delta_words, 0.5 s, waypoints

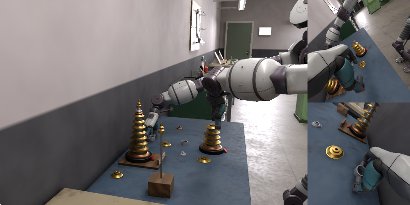R -12 601 1688, -2 100 -3, -51 -3 -86, 20, tips 24 30 133, 25 86 135, 9 54 85. L 280 360 1190, 1 100 3, -17 3 -99, 31, tips 23 -23 135, 24 -94 137, 9 -54 93. Base. Camera 603, 0 21 98, 100 -1 0

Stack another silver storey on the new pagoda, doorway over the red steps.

R right 5 up 29 near 3 ccw 3 close 15t500506498i501493498m500501494 L open 1t500501500i500500499m500500500 B500500500
